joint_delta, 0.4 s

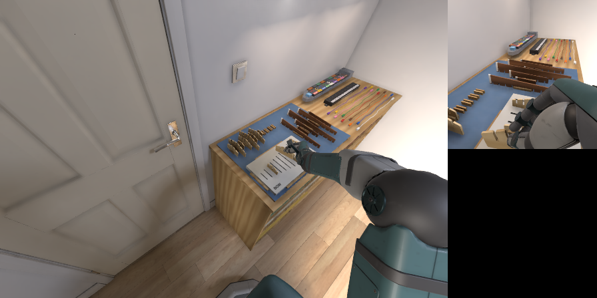R joints -40 38 101 -13 55, 556 469 950, 1 66 -75, 100 -1 1, 0, tips 15 39 124, 21 54 125, 4 55 125. Torso joints 613. Base. Head 52 49. Camera -11 234 1562, 41 52 -75, 78 -62 0

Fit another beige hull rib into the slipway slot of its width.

R510537495475484500t501508497i499495498m500498499 B500500500
